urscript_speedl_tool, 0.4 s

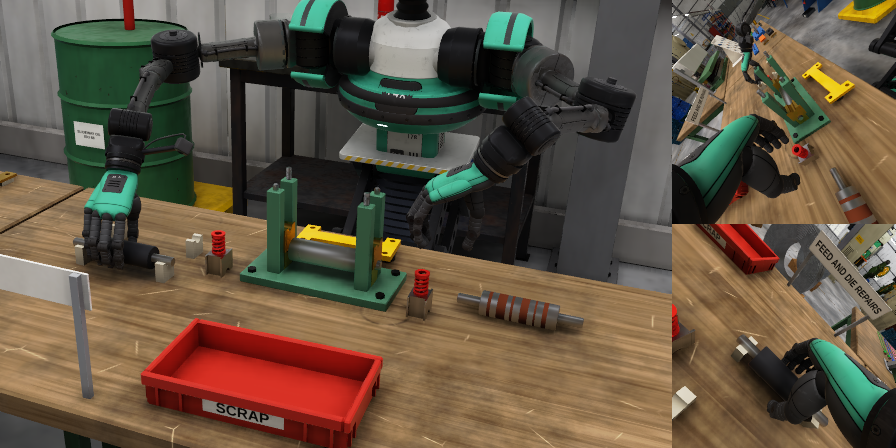R -343 604 1228, 0 100 -1, -13 -1 -99, 57, tips 15 11 124, 21 83 125, 4 83 125, -13 84 122, -28 86 109. L 185 501 1097, 1 100 0, 94 0 -34, 49, tips 15 -15 124, 22 -78 126, 4 -79 126, -12 -78 122, -27 -81 109. Base. Camera 637, 1 40 92, 100 -3 0

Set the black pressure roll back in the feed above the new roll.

speedl(in_tool([-0.003, 0.001, 0.003, 0.00, 0.00, 0.00]), a=5) # right
rq_move(125) # right
set_thumb([0.000, 0.017, 0.000]) # right
set_index([0.000, -0.016, 0.000]) # right
set_middle([0.000, -0.014, 0.000]) # right
set_ring([0.000, -0.015, 0.000]) # right
set_little([0.000, -0.012, 0.000]) # right
speedl(in_tool([0.000, 0.000, 0.000, 0.00, 0.00, 0.00]), a=5) # left
rq_move(126) # left
set_thumb([0.000, 0.000, 0.000]) # left
set_index([0.000, 0.000, 0.000]) # left
set_middle([0.000, 0.000, 0.000]) # left
set_ring([0.000, 0.000, 0.000]) # left
set_little([0.000, 0.000, 0.000]) # left
set_base([0.000, 0.000, 0.000])
